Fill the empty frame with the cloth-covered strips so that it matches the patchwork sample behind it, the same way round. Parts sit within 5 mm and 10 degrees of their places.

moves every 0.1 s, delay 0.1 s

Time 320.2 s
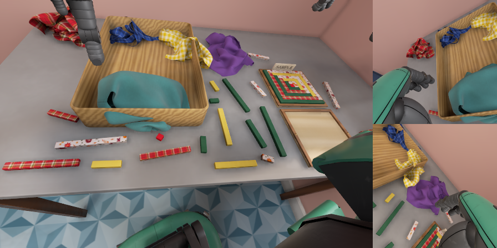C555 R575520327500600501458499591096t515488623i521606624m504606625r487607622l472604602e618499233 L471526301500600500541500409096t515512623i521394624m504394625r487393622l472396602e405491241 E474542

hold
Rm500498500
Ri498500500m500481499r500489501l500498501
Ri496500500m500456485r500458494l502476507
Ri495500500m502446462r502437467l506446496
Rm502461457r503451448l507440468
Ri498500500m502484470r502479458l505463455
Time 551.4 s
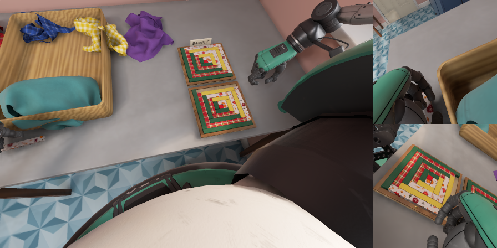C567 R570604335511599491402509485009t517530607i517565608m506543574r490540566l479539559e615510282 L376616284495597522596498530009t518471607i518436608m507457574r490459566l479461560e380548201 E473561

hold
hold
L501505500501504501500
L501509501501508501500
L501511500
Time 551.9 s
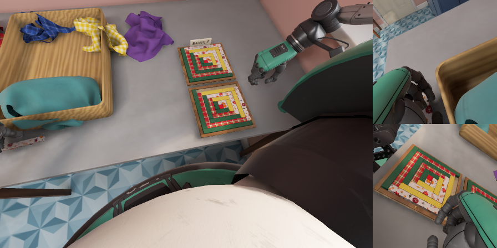C567 R569604335511599491402509485009t517530607i517565608m506543574r490540566l479539559e615510282 L376617285496597523597498526009t518471607i518436608m507457574r490459566l479461560e380548201 E473561

L501510499
L502507494
L503503488
L503501484
L503500484
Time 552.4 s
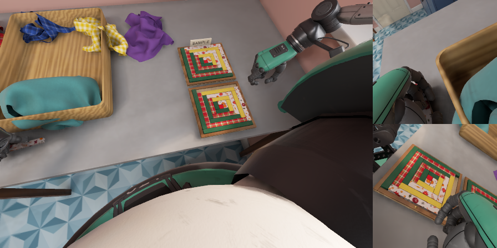C567 R569604334511599491402509485009t517530607i517565608m506543574r490540566l479539559e615510282 L377621281496597524597498523009t518471606i518436608m507457574r490459566l479461560e380548199 E473561

L502497491
L501493498
hold
L500497501
hold
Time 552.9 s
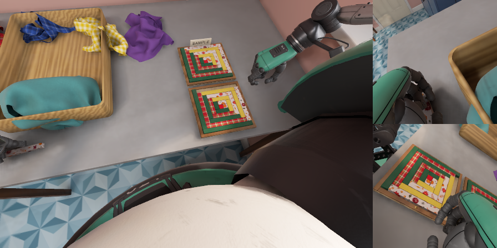C567 R569604335511599491402509485009t517530607i517565608m506543574r490540566l479539559e615510282 L377619279496597524597498523009t518471606i518436608m507457574r490459566l479461560e380546196 E473561

hold
L500496500
L500491500500501500500
L500480499501505500500
L500470499501510500500
L500464498502523500500
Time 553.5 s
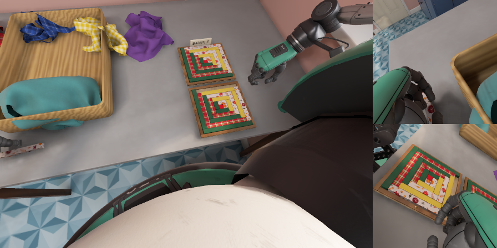C567 R570604334511599491402509485009t517530607i517565608m506543574r490540566l479539559e615510282 L377614278497597524598498518009t518471606i518436608m507457574r490459566l479461560e380544194 E473561

L500466497503535500500
L500476496504541500500
L501487496504543499500
L502496496503544498500
L501499497503543497500
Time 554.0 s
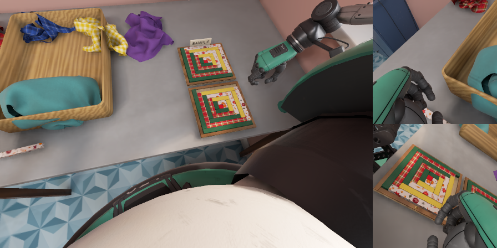C566 R569604335511599491402509485009t517530607i517565608m506543574r490540566l479539559e615510283 L378602277514596526590498457009t518471606i518436608m507457574r490459566l479461560e383526176 E473561

L500502498503535498500
L499503499503528498500
L500506499502524498500
L500508499502523498500
L500515499502523498500
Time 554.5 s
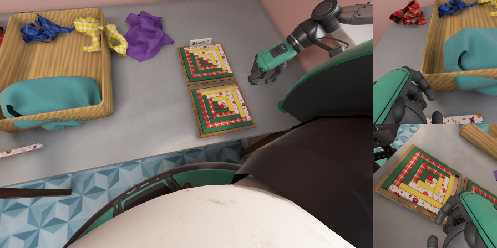C566 R569604335511599491402509485009t517530607i517565608m506543574r490540566l479539559e615510282 L379603276530594517554498416009t518471606i518436608m507457574r490459566l479461560e385519172 E473561

L500521499501523498500
L501525499501521499500
L501524500501515499500
L501521500501508499500
L501513500
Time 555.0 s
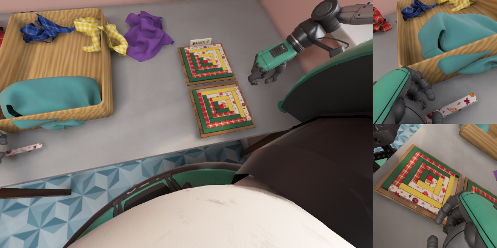C567 R570604335511599491402509485009t517530607i517565608m506543574r490540566l479539559e615510282 L380614275536593507524499403009t518471606i518436608m507457574r490459566l479461560e383527177 E473561

hold
hold
L499505499499497501500
L499510499499494501500
L500510499499494500500
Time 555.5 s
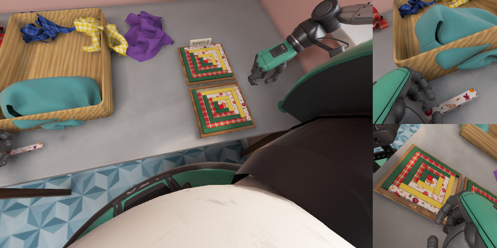C566 R570604335511599491402509485009t517530607i517565608m506543574r490540566l479539559e615510282 L380618275536593507525498403009t518471606i518436608m507457574r490459566l479461560e382529178 E473561

L501507500t500497500i500502500
L500504500t500495500i500505500
L500502500
Li501505500
Lt500501500i500501500
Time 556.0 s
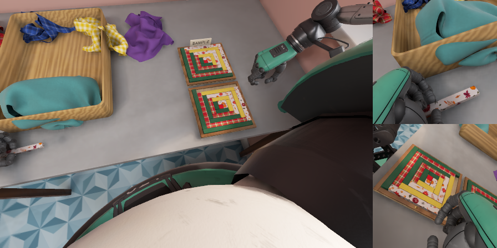C567 R570604335511599491402509485009t517530607i517565608m506543574r490540566l479539559e615510282 L380621275536593508529498404004t518467607i518440608m507457574r490459566l479461560e382530178 E473561

Lt500500499i500502499l500500499
Lt500497497i500504497m500500497r500500497l500500498
Lt500496497i501505497l501500497
Lm500500497r500500497
Lt500494497i501507497m500500497r500500497l501499497
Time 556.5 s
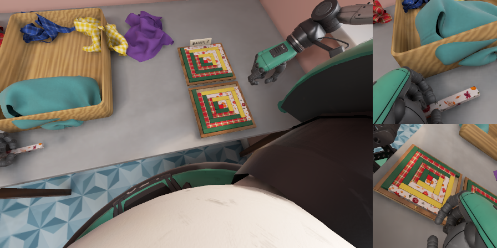C567 R569604335511599491402509485009t517530607i517565608m506543574r490540566l479539559e615510282 L380621275536593508529498404004t518467606i518440608m507456571r490460563l479461557e382530178 E473561

L500497500m500500497
L501491500m500500497r500500497l500500498
L506479500m500500497r500499497l500500498
L516469500
L535469502500501500500m500500497r500499497l500499498
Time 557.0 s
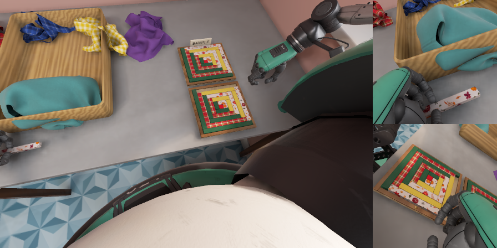C567 R570604335511599491402509485009t517530607i517565608m506543574r490540566l479539559e615510282 L381615275536593508529498404004t518467606i518441608m507456566r490459559l479460554e382528177 E473561

L553475505
L564486507500502499500
L568495509m500499498r500499499l500499499
L569500512
L568500515501501500500
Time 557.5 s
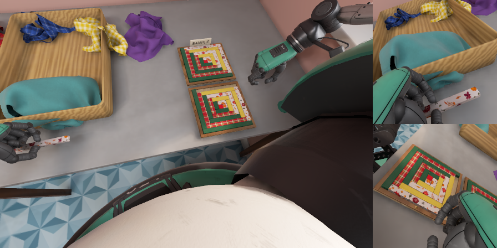C566 R569604335511599491402509485009t517530607i517565608m506543574r490540566l479539559e615510282 L410607278536593508527497404004t518467606i518441608m507456563r490458556l478459552e383524175 E473561

L567499517
L566500518500501500500
L566500520500501499500
L565500522
L565499524
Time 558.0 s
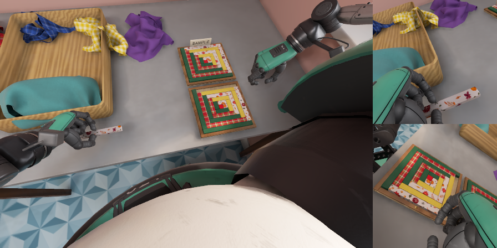C566 R569604335511599491402509485009t517530607i517565608m506543574r490540566l479539559e615510282 L444606287537593507525498403004t518467606i518441608m507455562r490458556l478459551e381545189 E473561

L564499526500501500500
L564499527
L563500529e539542560
L563499530501501500500e543533559
L562499532e547525556
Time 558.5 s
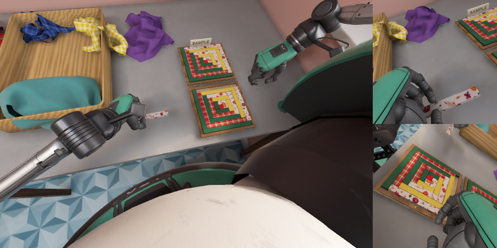C567 R570604334511599491402509485009t517530607i517565608m506543574r490540566l479539559e615510282 L477606301537593507524497403004t518467606i518441608m507455562r490458556l478459551e396573217 E473561

L561499533500501500500e551518552
L560499534500501500500e552510548
L559499535e553504544
L558499537501501500500e554499540
L558500538501501499500e551490540
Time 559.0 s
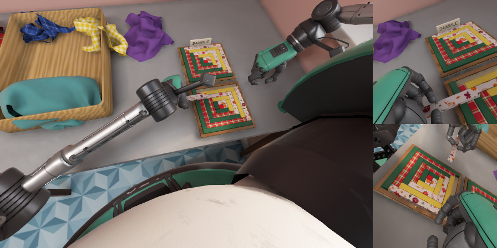C567 R570604335511599491402509485009t517530607i517565608m506543574r490540566l479539559e615510282 L507606318537593506522497402004t518467606i518441608m507455562r490458556l478459551e422581244 E473561

L557501539501501499500e544475545
L552505537501501499500e539464544
L545511535e537462537
L532516526e529473523
R500500499 L518519516e521488510
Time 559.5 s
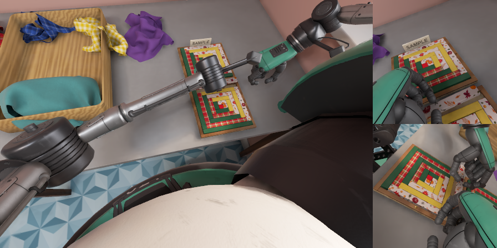C567 R569604335511599491402509485009t517530607i517565608m506543574r490540566l479539559e615510282 L534609336537593506520498402004t518467606i518441608m507455562r490458556l478459551e445569264 E473561

L507513507
hold
hold
hold
hold
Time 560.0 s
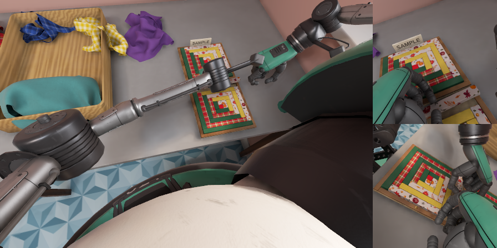C567 R570604334511599491402509485009t517530607i517565608m506543574r490540566l479539559e615510282 L537614339538593506520498402004t518467606i518441608m507455562r490458556l478459551e451565267 E473561

hold
L499504500500502499500
L498508500
L498509500500502499500
L499507500
L497504499
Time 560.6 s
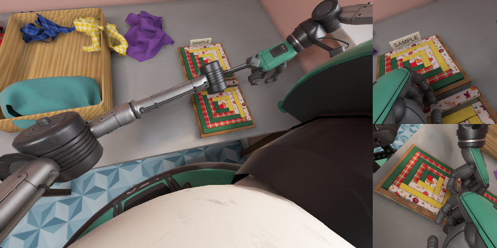C567 R570604334511599491402509485009t517530607i517565608m506543574r490540566l479539559e615510282 L537616339539592505518498402004t518467606i518441608m507455562r490458556l478459551e450566266 E473561

L495501498
L497500495
L500500493
L500501495501500499500
L499502498501500498500t500496498i501505497
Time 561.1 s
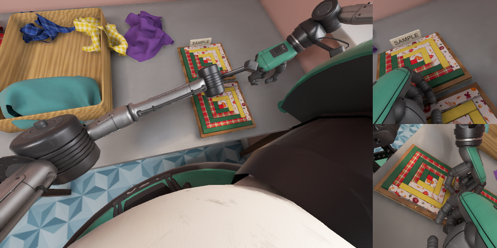C567 R570604334511599491402509485009t517530607i517565608m506543574r490540566l479539559e615510282 L536617337539592505518498402004t518467606i518441608m507455562r490458556l478459551e448568265 E473561

Lt500499499i500502499
L499499499500500499500t500501500i500499500
Lt500502500i500498500
L500499500t500503501i500498500
Lt499502500i499496500m500501504r500500503l500501501
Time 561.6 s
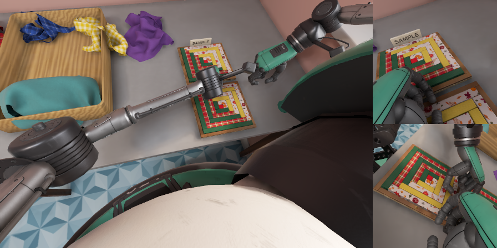C567 R570604334511599491402509485009t517530607i517565608m506543574r490540566l479539559e615510282 L536617337541591506518498402006t518468606i518439608m507455562r490458556l478459551e447568265 E473561

Lm500501506r500501504l501502505
Lm500500506r500503504
Lm499500506r500501505
L500499500m499500506r500500504l500500502
L500496500r500499503l500500502
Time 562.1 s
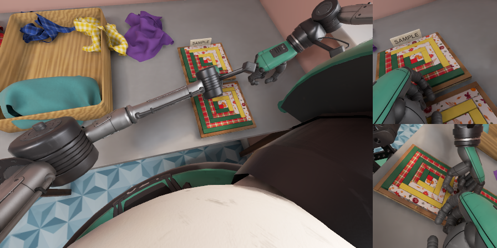C567 R570604334511599491402509485009t517530607i517565608m506543574r490540566l479539559e615510282 L536617337541591506518498402009t517470606i518436608m506456571r490460562l479461556e447568265 E473561

L500491499m500500502r500500502
L499478498m500500501r500500502l500500502e494493505
L497463495e489489507
L491449488e480482510
L485442479e471472512
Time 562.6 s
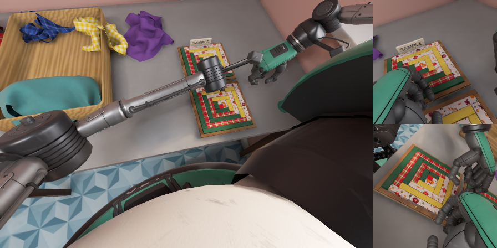C567 R570604334511599491402509485009t517530607i517565608m506543574r490540566l479539559e615510282 L535606335541591506518499402009t517470606i517435608m506457574r490459566l478461559e445566266 E473561

L479443469e462465512
L474450461e459466507
L470464455499500500500e459478498
L469474455e462489490
L474486461e470497488
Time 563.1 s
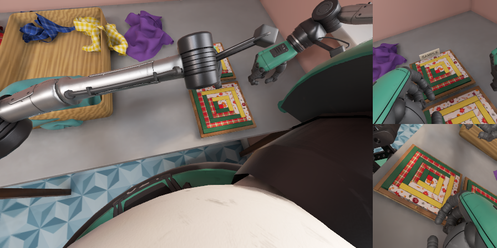C567 R570604334510599490402509485009t517530607i517565608m506543574r490540566l479539559e615510282 L523582318541591507518499402009t517470606i517435608m506457574r490459566l478461559e427552270 E473561

L481494471e478500490
L490499484
L496500494
hold
hold
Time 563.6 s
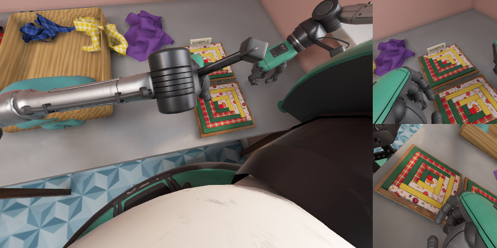C567 R570604334511599491402509485009t517530607i517565608m506543574r490540566l479539559e615510282 L516580308541591506518499402009t517470606i517435608m506457574r490459566l478461559e417552266 E473561

R501485500
R502470500
R505457502
R509455502
R513463503
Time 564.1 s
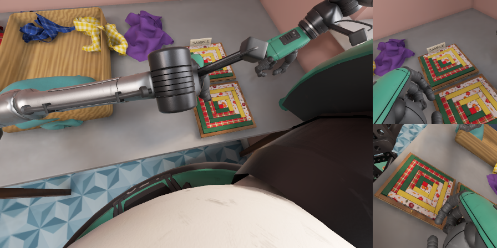C567 R571591335511599491402509485009t517530607i517565608m506543574r490540566l479539559e615506278 L516580308541591506518498402009t517470606i517435608m506457574r490459566l478461559e417552266 E473561

R515476502
R510489501
R504496501
hold
R500500500
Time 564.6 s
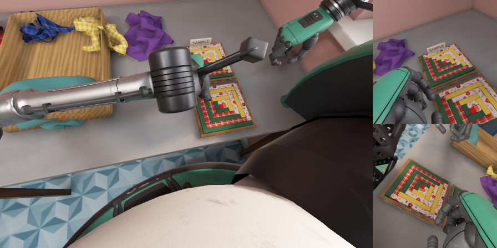C567 R576583335510599491402509485009t517530607i517565608m506543574r490540566l479539559e616502274 L516580308541591506518498402009t517470606i517435608m506457574r490459566l478461559e417552266 E473561

hold
hold
hold
hold
hold
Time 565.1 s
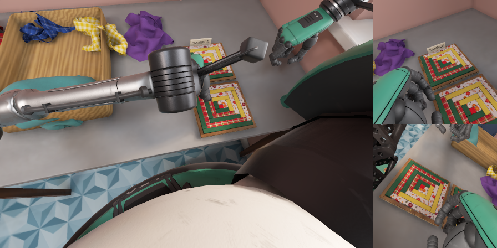C567 R576583335510599491402509485009t517530607i517565608m506543574r490540566l479539559e616502274 L516580308541591506518498402009t517470606i517435608m506457574r490459566l478461559e417551266 E473561

hold
hold
hold
hold
hold
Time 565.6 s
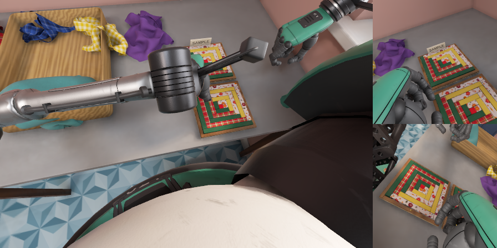C567 R576583335511599491402509485009t517530607i517565608m506543574r490540566l479539559e616502274 L516580308541591506518498402009t517470606i517435608m506457574r490459566l478461559e417551266 E473561

done
